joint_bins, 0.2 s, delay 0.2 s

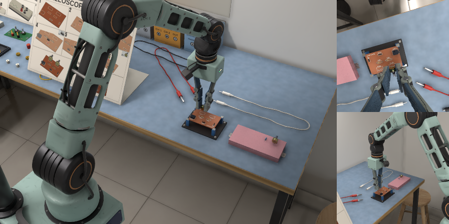R joints -2 29 -12 96 6 56 -19, 535 -63 851, 0 -1 -100, -12 99 -1, 15. Torso joints 223. Base. Camera -314 -563 1752, 58 43 -69, 60 -80 -1

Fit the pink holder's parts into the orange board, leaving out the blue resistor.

128 128 128 129 128 127 128 0 128 128 128 128
